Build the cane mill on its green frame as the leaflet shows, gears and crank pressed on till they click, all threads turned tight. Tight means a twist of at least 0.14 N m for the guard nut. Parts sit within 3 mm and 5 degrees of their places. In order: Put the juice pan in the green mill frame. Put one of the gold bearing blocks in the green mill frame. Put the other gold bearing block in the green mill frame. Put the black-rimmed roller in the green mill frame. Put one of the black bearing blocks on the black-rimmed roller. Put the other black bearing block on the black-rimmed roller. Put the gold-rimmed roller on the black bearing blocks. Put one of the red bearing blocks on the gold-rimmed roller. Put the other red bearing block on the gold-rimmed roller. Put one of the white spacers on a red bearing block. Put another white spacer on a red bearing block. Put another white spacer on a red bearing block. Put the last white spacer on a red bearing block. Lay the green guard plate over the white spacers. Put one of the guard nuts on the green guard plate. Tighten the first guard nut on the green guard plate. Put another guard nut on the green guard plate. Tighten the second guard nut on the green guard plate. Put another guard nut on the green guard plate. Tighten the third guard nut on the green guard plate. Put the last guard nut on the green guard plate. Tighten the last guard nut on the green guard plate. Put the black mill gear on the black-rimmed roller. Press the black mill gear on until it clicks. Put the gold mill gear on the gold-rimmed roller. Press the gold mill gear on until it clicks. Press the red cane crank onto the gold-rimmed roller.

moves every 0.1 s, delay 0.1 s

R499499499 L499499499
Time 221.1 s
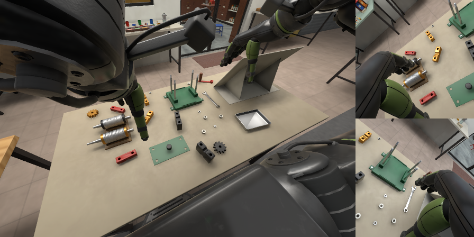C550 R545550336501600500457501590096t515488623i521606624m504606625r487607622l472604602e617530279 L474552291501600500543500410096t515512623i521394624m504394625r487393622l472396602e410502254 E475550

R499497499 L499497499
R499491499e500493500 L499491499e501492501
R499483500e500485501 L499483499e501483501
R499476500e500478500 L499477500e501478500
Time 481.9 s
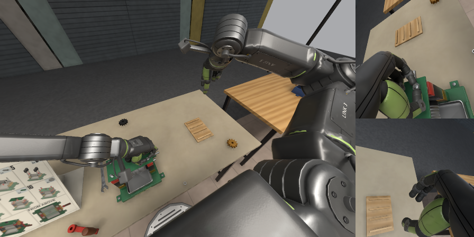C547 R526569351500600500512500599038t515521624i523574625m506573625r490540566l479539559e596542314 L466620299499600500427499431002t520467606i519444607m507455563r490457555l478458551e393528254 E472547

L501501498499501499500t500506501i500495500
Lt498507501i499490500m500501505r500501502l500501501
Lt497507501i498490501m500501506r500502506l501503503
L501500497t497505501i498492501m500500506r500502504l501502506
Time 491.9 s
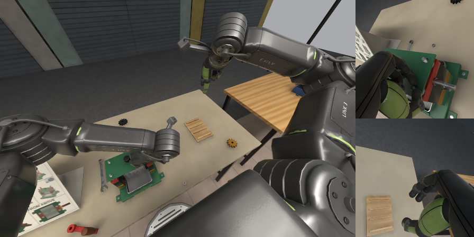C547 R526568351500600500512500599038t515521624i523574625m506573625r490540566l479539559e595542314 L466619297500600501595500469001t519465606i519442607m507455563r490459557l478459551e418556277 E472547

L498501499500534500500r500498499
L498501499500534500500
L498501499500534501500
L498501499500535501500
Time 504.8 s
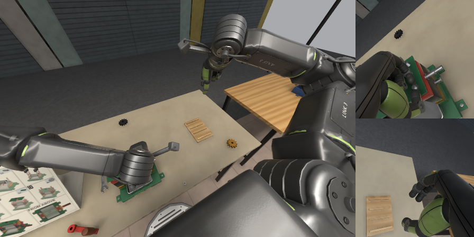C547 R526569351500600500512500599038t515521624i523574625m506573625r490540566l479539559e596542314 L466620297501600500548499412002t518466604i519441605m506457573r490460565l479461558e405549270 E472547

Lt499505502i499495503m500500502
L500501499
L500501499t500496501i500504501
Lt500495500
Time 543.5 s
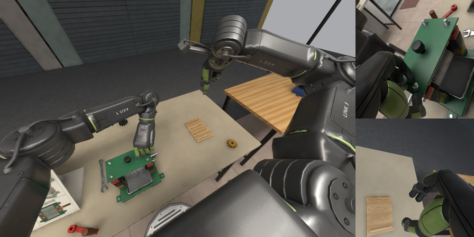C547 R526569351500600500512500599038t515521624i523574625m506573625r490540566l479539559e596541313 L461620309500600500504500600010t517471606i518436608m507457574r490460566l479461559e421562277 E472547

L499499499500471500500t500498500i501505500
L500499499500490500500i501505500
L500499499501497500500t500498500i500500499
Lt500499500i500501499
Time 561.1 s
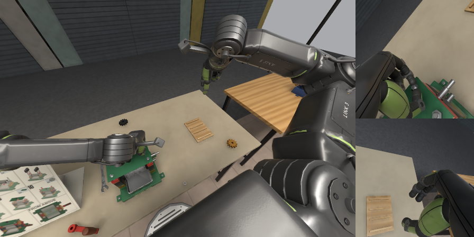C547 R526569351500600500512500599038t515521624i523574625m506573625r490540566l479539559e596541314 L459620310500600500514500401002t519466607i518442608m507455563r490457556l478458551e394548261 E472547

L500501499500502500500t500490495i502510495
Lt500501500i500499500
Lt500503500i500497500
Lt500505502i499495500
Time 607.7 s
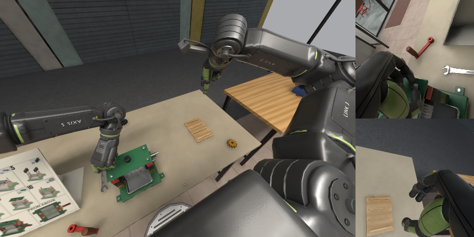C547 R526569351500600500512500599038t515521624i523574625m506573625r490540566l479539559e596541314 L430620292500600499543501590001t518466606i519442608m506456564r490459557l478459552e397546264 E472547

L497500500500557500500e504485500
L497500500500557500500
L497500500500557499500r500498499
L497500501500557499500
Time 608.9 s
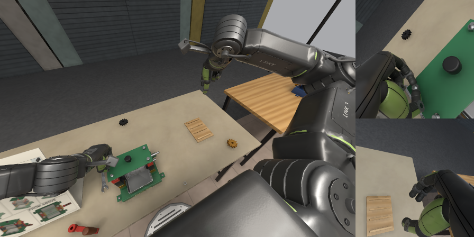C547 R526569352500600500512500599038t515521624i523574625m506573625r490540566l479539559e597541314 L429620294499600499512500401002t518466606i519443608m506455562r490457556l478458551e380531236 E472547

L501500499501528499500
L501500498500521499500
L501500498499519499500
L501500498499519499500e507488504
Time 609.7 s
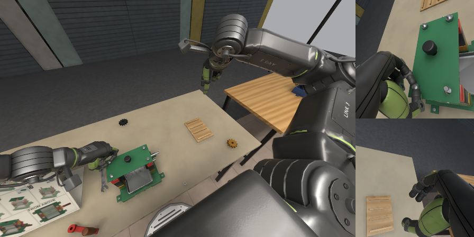C547 R526569351500600500512500599038t515521624i523574625m506573625r490540566l479539559e597541314 L429620294500600501449500414002t518466606i518442608m506455562r490457556l478458551e380523228 E472547

Lt500506502i500495500
Lt499506500i499492500m500501505r500502504l500501501
Lt499502500i499492500m500501506l501502505
L500500499500498500500t499502499i499493500m500500507r500502507
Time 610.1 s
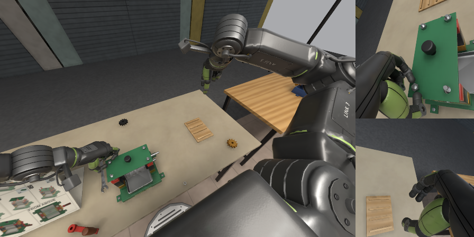C547 R526569351500600500512500599038t515521624i523574625m506573625r490540566l479539559e596541314 L429620294500600500449500414011t518472607i518436607m506456565r490458558l478459552e380524228 E472547

L501499498500485500500t499500500m500500506r500500504l500501503
L501498498500471500500m500500505r500500503l500500502e481540487
L498498499501463500500t500495499i500503500r500500503l500500503
L499498499501457500500t501488495i501511496m500500499r499500500l501500501
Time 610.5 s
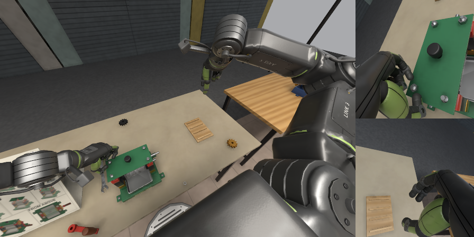C547 R526569351500600500512500599038t515521624i523574625m506573625r490540566l479539559e597541314 L429620294500600499476499403013t517472606i517431607m506456573r490459563l478461557e375534225 E472547

L500499499501452500500t502482492i503518492m500500497r500500497l501499498e506515529
L500499499500450501500t500505502i500499502m500500502r500500502l500500501
L501498500500450501500t501507503i499494504m500500502r500500502
L501499501500450501500t501508503i498492504r500501503l500500502e526506549
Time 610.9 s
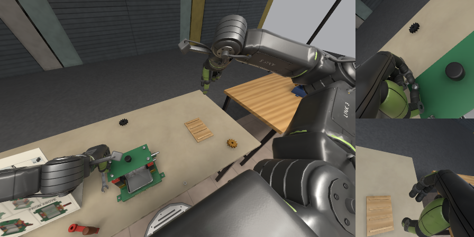C547 R526569352500600500512500599038t515521624i523574625m506573625r490540566l479539559e597541314 L429620294500600500546500411005t517468605i518439606m507457573r490459564l479460558e377542236 E472547

L500500499499449501500t500504501i499497501m500500501l500500501
L501500497499449501500t500501500e530504541
L501499496499450501500t500499499i500501499e534488536
L500499497499450501500e535480530
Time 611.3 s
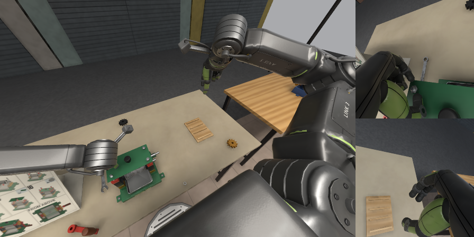C547 R526569351500600500512500599038t515521624i523574625m506573625r490540566l479539559e596541313 L430620293500600500595500467013t518473607i517433608m507457574r490460566l478461559e388545254 E472547

L500499498499456500500t500499499i500502499e526487520
L500499499500474500500t500491497i501508497m500500498r500499499l501500499
Lt500498499i500502499m499500500r500499500l501500500
Lt501489496i502510496m500500498r500500498l500500499
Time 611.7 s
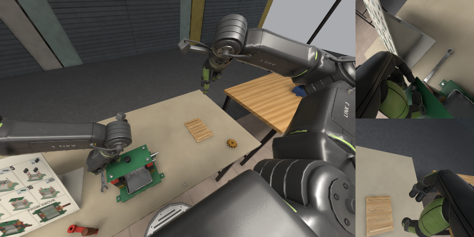C547 R526569351500600500512500599038t515521624i523574625m506573625r490540566l479539559e596541313 L429620293500600500598500518006t517468605i518438606m507457573r490460565l479461559e397539262 E472547

Lt500503501i500500501m500500501r500500501l500500501
L500500499t500503502i500497502
L500501499t500502501i500499502
L500501499t501489496i502511495m500500499r500500498l500500498
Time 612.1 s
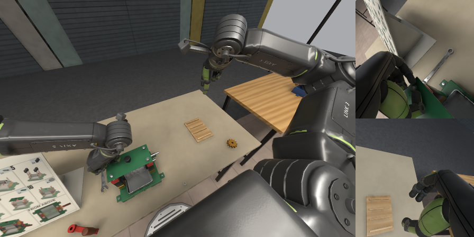C547 R526569351500600500512500599038t515521624i523574625m506573625r490540566l479539559e596541314 L430620293500600500598500518007t518469606i518438607m506457574r490460566l479461560e398539263 E472547

Lt502479489i504520488m500500497r500500497
Lt503476485i504521485l501500497
Lm500500497r500500497l501499497
Lt503476485i505522485m500500497r500500497
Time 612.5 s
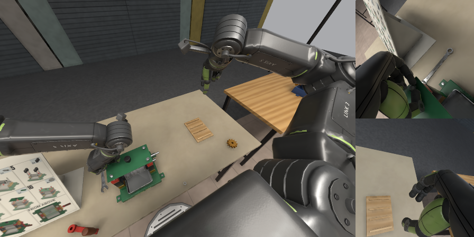C547 R526569351500600500512500599038t515521624i523574625m506573625r490540566l479539559e596541314 L430620293500600500598500517001t518466606i519442607m506457571r490460563l479461557e398540263 E472547

Li505523484m500500497r500500497l500500498
Lt503477484i505523483m500500497r500500497l500500498
hold
L499501498500503500500t503477483m500500497r500499497l500499498
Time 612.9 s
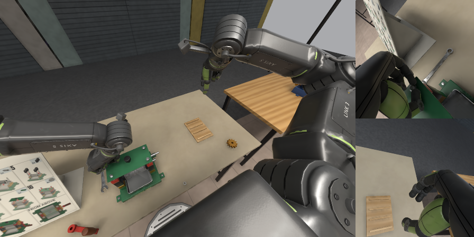C547 R526569351500600500512500599038t515521624i523574625m506573625r490540566l479539559e596541314 L430620293500600500598500517001t518465606i519442608m506456567r491460560l479460554e398539263 E472547

L499501498500511500500
L499501498500520500500m500500497l500499498
L498501498500528500500m500499498r499499499
L498501498500532500500
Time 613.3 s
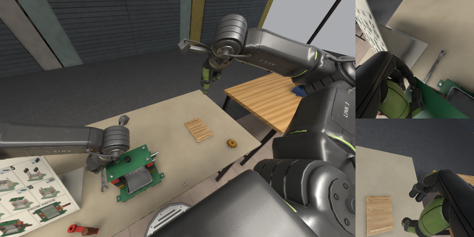C547 R526569351500600500512500599038t515521624i523574625m506573625r490540566l479539559e596541314 L430620293500600500600500496001t519465606i518442607m506456564r491459557l479459552e397538262 E472547

L498501498499534500500
L498501498499534500500m500499499r500499499
L498501498500534500500
L498501499500534500500
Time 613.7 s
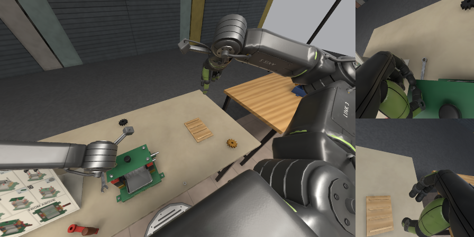C547 R526569351500600500512500599038t515521624i523574625m506573625r490540566l479539559e596541314 L429620293500600500586500448002t521465606i518442608m506455563r490458556l478459551e391535255 E472547

L499501499500534500500e483493475
L499501499500535500500
L500501499500535499500e474511464
L500501499500534499500e469525459
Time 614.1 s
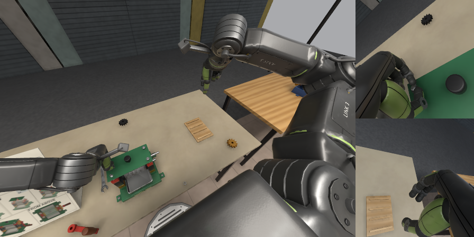C547 R526569351500600500512500599038t515521624i523574625m506573625r490540566l479539559e596541314 L429620294500600500550500413001t524465606i518442607m506455562r490458556l478459551e384532244 E472547

L498501498501534500500t497477483i506524481e475525460
L498500495501534500500t498483489i505521486e481518462
L498500494500534500500e486513467
L498501494500531500500t498483487i505521486e491507476
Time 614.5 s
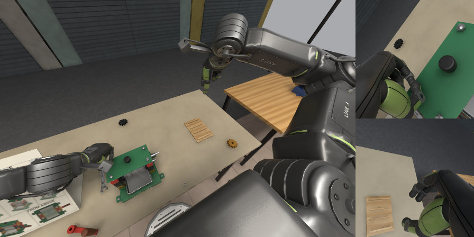C547 R526569351500600500512500599038t515521624i523574625m506573625r490540566l479539559e596541313 L429619294500600500501500400000t524454602i519447605m506455562r490458556l478459551e374540228 E472547

L498501495501523499500t497483486i505523485e496502486
L498502495501515499500t497483486i505524484e498499492
L498502494500508500500t497483485i506524483e499500496
L497503494t498484486i505523483m500500501e500501499
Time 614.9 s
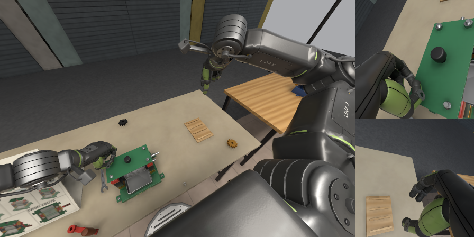C547 R526569351500600500512500599038t515521624i523574625m506573625r490540566l479539559e596541313 L430619295500600501471501404000t526453603i519447607m506455562r490458556l478459551e372541222 E472547

Lt496494493i503513491m500500502r500501502l500500501
Lt494509501i500497498m500502507r500501504l501502505
Lt493519504i498487501m500501506r500501506l500502504
Lt493519505r500501504l501502506
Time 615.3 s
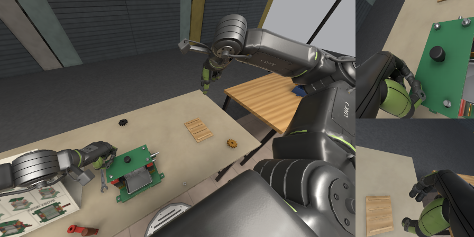C547 R526569351500600500512500599038t515521624i523574625m506573625r490540566l479539559e596541313 L429620294500600500470500405000t525455602i519445605m506456567r490459559l479460554e372541222 E472547

Lt493518506m500500502l500501504
Lt493513504m500500505r500500502l500500503
Lt494511503r500500502
Lt498502500r500500502
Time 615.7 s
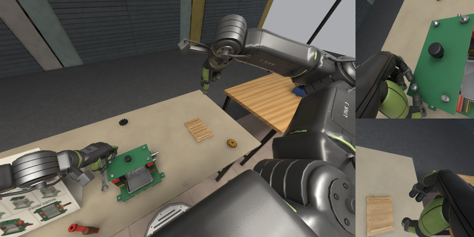C547 R526569352500600500512500599038t515521624i523574625m506573625r490540566l479539559e596541314 L429620294500600500470500405013t517474607i517435607m507456572r490459563l478461559e372541222 E472547

Lt500501500r500500503
Lt502494498i501505498m500500499r500500501l501500499
Lt502486495i502512495m500500497r500500497l501500497
Lt503483493i503514493r500500497
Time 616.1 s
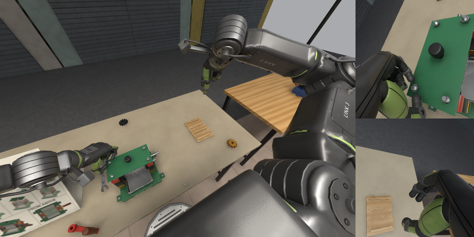C547 R526569351500600500512500599038t515521624i523574625m506573625r490540566l479539559e596541314 L429620294499600500470500405010t516472606i518437606m507456573r490459565l479461559e372541222 E472547

Lt501503502i499494503m500500502r500500502l500500502
Li498491503m500500502r500500502l500500502
L500498498500489500500t500506503i498490504m500500503r500500502
L499498498500472500500t500503501i499495502r500500501l500500501
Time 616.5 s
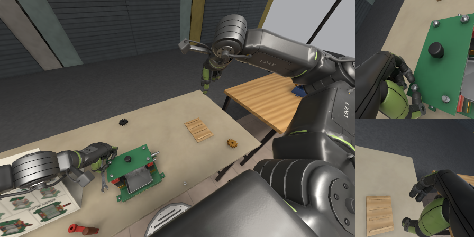C547 R526569351500600500512500599038t515521624i523574625m506573625r490540566l479539559e597541314 L429620294500600500472500404010t518471606i518435607m507456573r490460565l479461559e372541222 E472547

L499498498500463500500t500501500
L499499499500461500500t500497499i500501500e508510528
L500499499501472500500t500495498i501504498m500500499
L501499499501488500500t501487495i502513494m500500497r500500497l500500498
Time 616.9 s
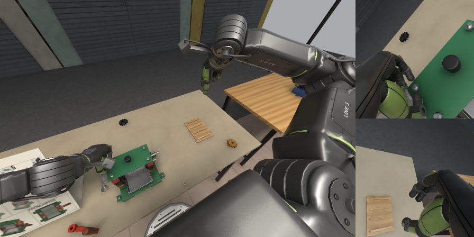C547 R526569351500600500512500599038t515521624i523574625m506573625r490540566l479539559e597541314 L429620294500600500524500403012t518472606i517433608m507456574r490460566l479461560e373546228 E472547

Lt502479490i504520489l501500497
Lt503478488i504520488m500500497r500500497
Lt500503501i499495504m500500502r500500502l500500502
L499500500t500505502i499494504r500500502l500500502
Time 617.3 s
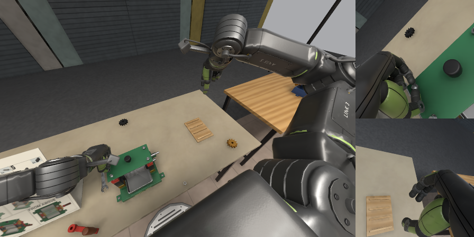C547 R526569351500600500512500599038t515521624i523574625m506573625r490540566l479539559e596541314 L429620293500600501529500404002t518466605i519441605m507456571r490460563l479461557e374547231 E472547

L499501500t499506502i498493504
L500502499t500502501i500501501r500500501
L500501498t500496500i501505500
Li501505500
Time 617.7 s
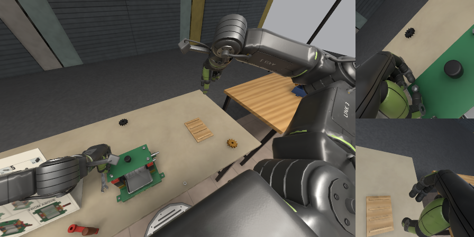C547 R526569351500600500512500599038t515521624i523574625m506573625r490540566l479539559e596541314 L429620294500600501529501404008t517470607i518438608m507456574r490460566l479461559e374547231 E472547

Li500505500
Lt500501499i500505500
Lt500501499i500501499
Lt501489494i502510494m500500499r500500498l500500499
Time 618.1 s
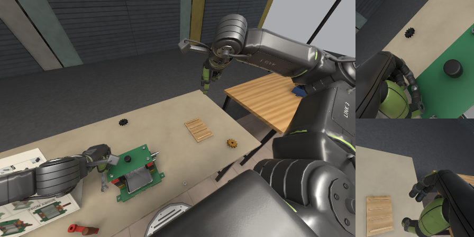C547 R526569351500600500512500599038t515521624i523574625m506573625r490540566l479539559e596541314 L429620294500600501529501404003t517468607i518443608m507456574r490460566l479461559e374547231 E472547

Lt503479488i504517488m500500497r500500497l500500497
Lt503474484i505522484l501500497
Li505522483m500500497r500500497
Lt504474483i506524482m500500497r500500497l501499498
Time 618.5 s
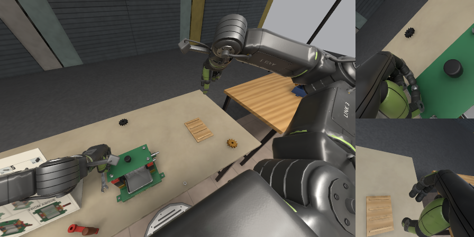C547 R526569351500600500512500599038t515521624i523574625m506573625r490540566l479539559e596541314 L429620294500600501529501404001t518466606i519443608m507456571r491460563l479461556e374547231 E472547

Lm500500497l500500498
Lm500500497r500500497l500500498
Lt504474482i506524481m500500497l500500498
L500501499499507500500m500500497r499499497l500499498
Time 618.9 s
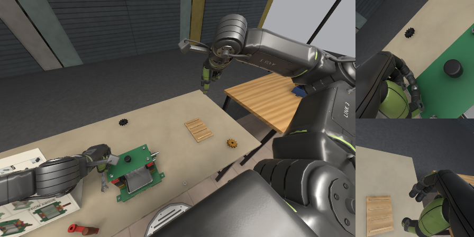C547 R526569351500600500512500599038t515521624i523574625m506573625r490540566l479539559e596541314 L429620294500600501529501404001t518466607i518443608m507456567r491460560l479461554e374547231 E472547

L500501499500516500500
L500501499500523500500m500499497l500499499
L500501499500528500500r500499499l500499499
L500501499500529500500e497490484
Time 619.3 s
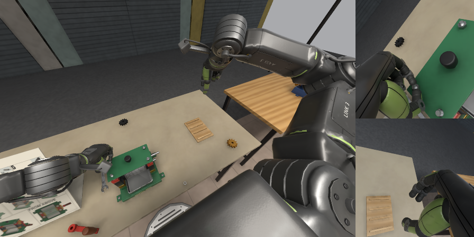C547 R526569352500600500512500599038t515521624i523574625m506573625r490540566l479539559e597541314 L429620294500600500503500400002t519466607i518443608m507455564r490459557l479459552e372546226 E472547

L501501499500529500500
L500501499500525500500t501475482r500499499l500499499e499495493
L500501499501518500500
L500501499501511500500
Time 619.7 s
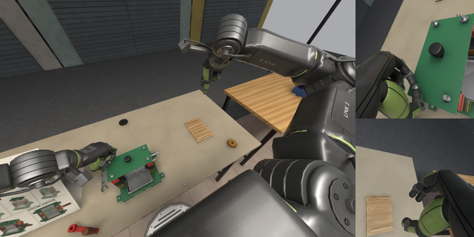C547 R526569351500600500512500599038t515521624i523574625m506573625r490540566l479539559e596541314 L429620294500600500466500406002t519466607i518443608m507455563r490458556l478458551e372543221 E472547

L500501498500506500500t501476485i505523483r500499499
Lt500489494i502512494r500499500
Lt500501500i500500499r500501500
Lt500503500i500498500r500501500
